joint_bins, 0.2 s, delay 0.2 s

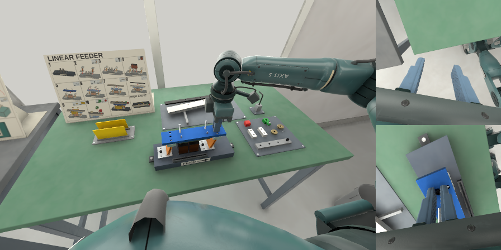R joints 94 46 -94 110 -87 89 163, 429 -178 131, -1 0 -100, -99 17 1, 9. L joints 122 89 -101 118 100 -108 5, 329 413 233, 1 0 -100, -43 -90 -1, 45. Torso joints 377. Base. Head -11 45. Camera 109 -16 487, 69 -14 -71, -19 -98 0

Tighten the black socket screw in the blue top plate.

127 129 129 129 127 128 105 55 128 128 128 128 128 128 128 105 128 128 128 128 128 128
